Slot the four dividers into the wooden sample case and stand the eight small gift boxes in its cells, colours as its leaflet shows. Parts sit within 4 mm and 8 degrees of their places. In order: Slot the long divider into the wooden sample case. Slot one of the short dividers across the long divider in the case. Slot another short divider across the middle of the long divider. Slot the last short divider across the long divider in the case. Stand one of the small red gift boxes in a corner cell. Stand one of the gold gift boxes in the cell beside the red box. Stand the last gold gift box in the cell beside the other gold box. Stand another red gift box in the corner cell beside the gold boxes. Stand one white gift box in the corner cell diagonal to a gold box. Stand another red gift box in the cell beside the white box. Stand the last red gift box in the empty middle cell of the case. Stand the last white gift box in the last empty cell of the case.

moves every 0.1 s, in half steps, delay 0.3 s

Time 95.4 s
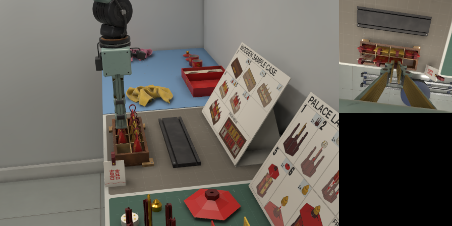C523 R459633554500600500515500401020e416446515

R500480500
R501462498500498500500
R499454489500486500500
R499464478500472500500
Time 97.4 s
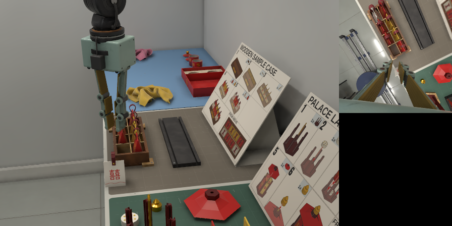C523 R458621523500600501592500461024e416430493

R500498458498462499500
R498500457500462500500
R499508460500462500500
R500516464497464501500
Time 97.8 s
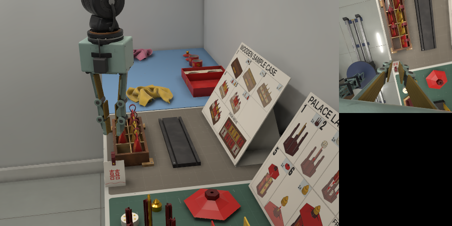C523 R458620514500600500599500488024e417428488

R499526478498476499500
R503530492498490499500
R500522500
hold
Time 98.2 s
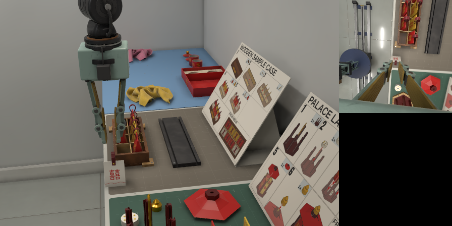C523 R458623507500600501599500512024e420429485

hold
hold
R500514500500500500500
R501526498
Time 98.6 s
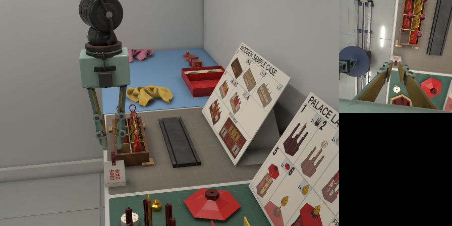C523 R458626507500600500599500513024e422431486

R503536499
R500536500
R500530500
R500522500
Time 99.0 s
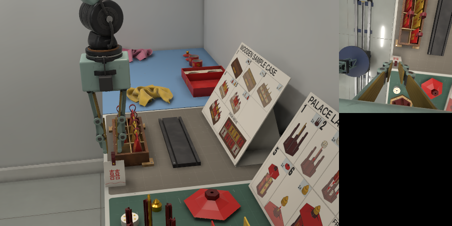C523 R458630507500600500599500513024e425434487

R500512500
hold
R500500500
R500498500500500500485
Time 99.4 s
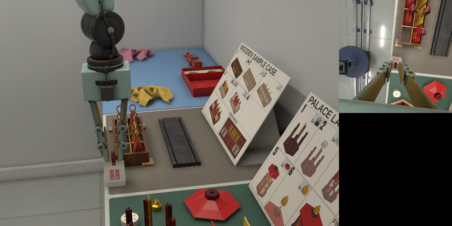C523 R458635507500600500599500513024e428438489

R500500500
hold
hold
hold
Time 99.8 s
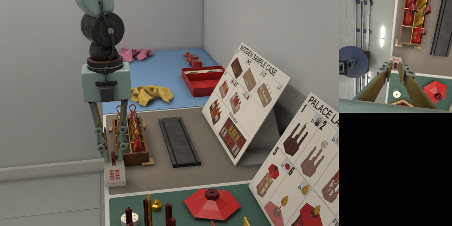C523 R458635507500600500599500513021e428438489

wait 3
R500486500500508500500
R500472500500518500500
R499462504500528500500
R501464509500536500500
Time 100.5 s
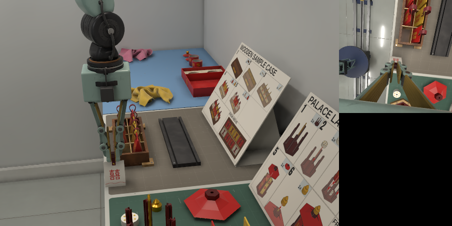C523 R458635507500600500599500513010e427438489

R502464513500540500500
R501466515500540500500
R504470520500538500500
R502474524500538500500
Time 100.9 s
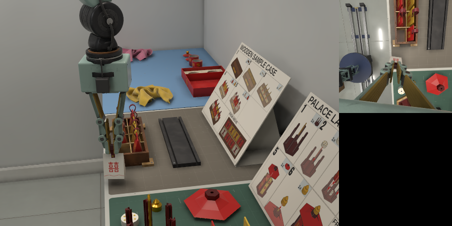C523 R458628508500600500600500491010e422432487

R503478528499540502500
R502482532500540500500
R505486535500540500500
R502488537502538501500
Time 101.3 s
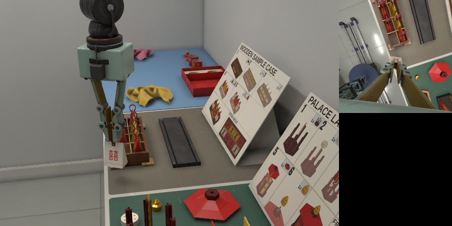C523 R459622512500600500593500463010e418429488

R504490537502538501500
R504492537500540500500
R502494537500540500500
R504498537502538501500
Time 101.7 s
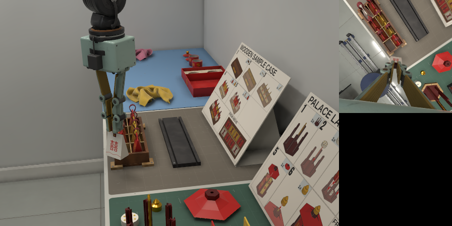C523 R459619520500600500578500437010e416428491

R502498537502538501500
R502498537501540498500
R504498537501540498500
R502502537503538499500
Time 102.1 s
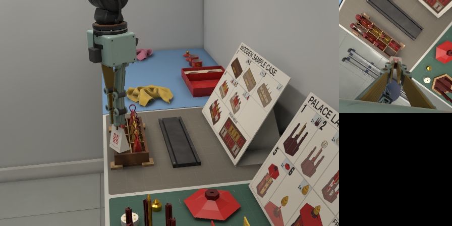C523 R460617527499600500557500418010e414430495

R503510535502538501500
R502516530502536501500
R502526518502524501500
R502530507503510499500
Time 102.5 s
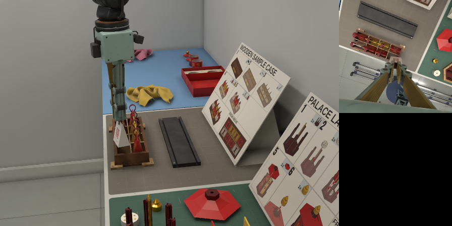C523 R461618535500600500531500405010e414432500

R500522500
hold
hold
R500498500500500500500
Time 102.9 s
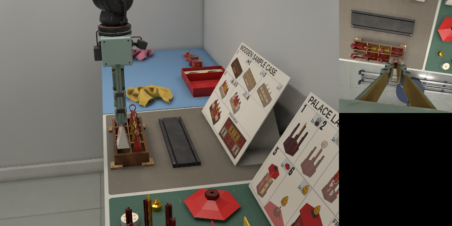C523 R461623538500600500516500401010e416436502

R500500500
hold
hold
R500502500500502500500
R500506500
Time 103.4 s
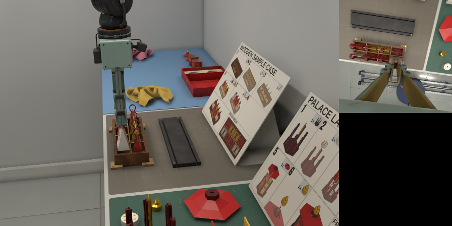C523 R461623538500600500516500401010e416436502

R500512500
R500518500
R500526500
R500532500
R500532500
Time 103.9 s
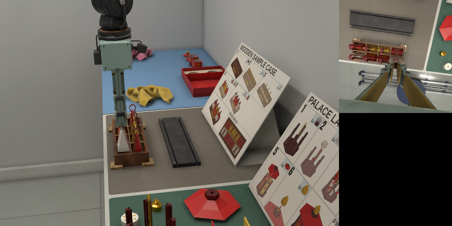C523 R461625538500600500515500401010e417437503

R500526500
R500520500
R500514500
R500506500
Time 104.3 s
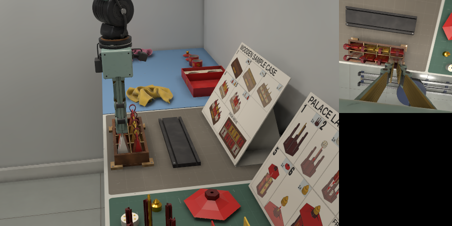C523 R461631538500600500515500401010e420442505

hold
hold
R500502500500500500514
hold
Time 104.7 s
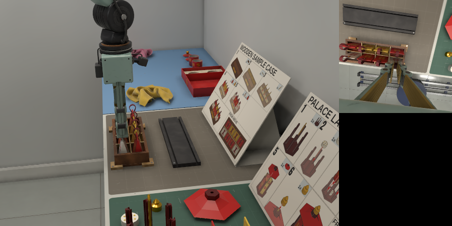C523 R461634538500600500515500401010e420443506

hold
hold
hold
hold
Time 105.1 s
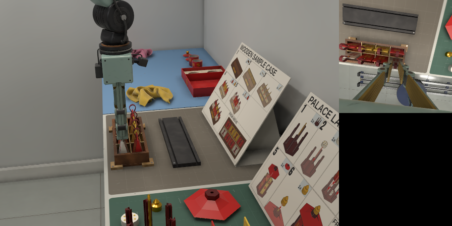C523 R461634538500600500515500401024e421443506

R500482500
R500462500
R500432500
R498416499500500500540
R500406500500500500540
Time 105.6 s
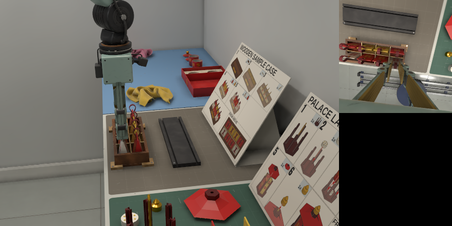C523 R461632538500600500515500401024e419440505

R498408499499500502540
R500424500497500501535
R500442500
R501462503
